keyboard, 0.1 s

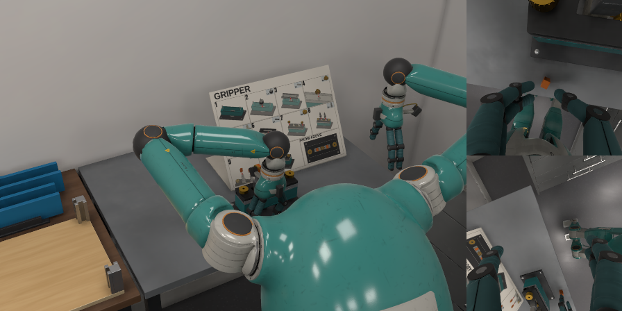R 415 873 1276, 0 100 -1, 20 -1 -98, 126, tips 0 -75 146, 12 74 147, -12 74 147. L 90 1006 1136, -6 100 -4, 83 7 56, 30, tips 0 24 145, 12 -23 146, -12 -23 147. Base. Camera 1060, 0 57 82, 100 0 0

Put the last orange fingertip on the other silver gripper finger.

L> f3
